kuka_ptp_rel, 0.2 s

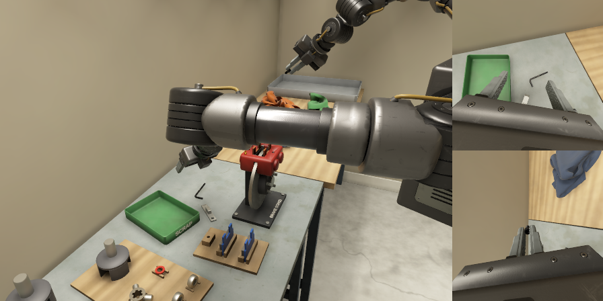R joints 129 25 -126 106 -50 -18 -132, 675 -196 411, 75 5 -66, -56 -47 -68, 11. L joints 92 32 -114 86 -36 -26 -50, 725 238 170, 66 -9 -74, -13 -99 0, 80. Torso joints 796. Base. Camera -22 751 687, 66 -59 -46, -68 -74 -3

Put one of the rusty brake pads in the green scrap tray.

R: PTP_REL {A1 0.00, A2 0.03, A3 0.00, A4 -0.13, A5 0.04, A6 0.11, A7 -0.12}
R: GRIP(0.0)
L: PTP_REL {A1 3.22, A2 -3.89, A3 3.00, A4 1.60, A5 -10.61, A6 -2.67, A7 11.66}
